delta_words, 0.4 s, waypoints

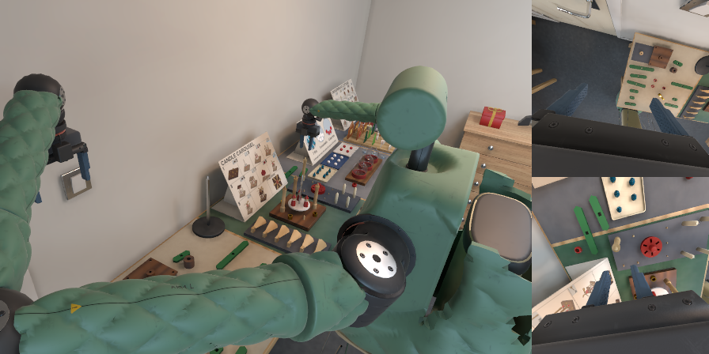R 253 824 1738, 0 100 -1, 86 0 -51, 36. L -434 476 731, 0 100 0, 52 0 86, 110. Base. Camera 1051, 3 50 86, 100 -6 0

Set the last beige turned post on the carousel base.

R right 10 down 24 away 23 tipaway 0 L near 1 tipaway 0 B500501500
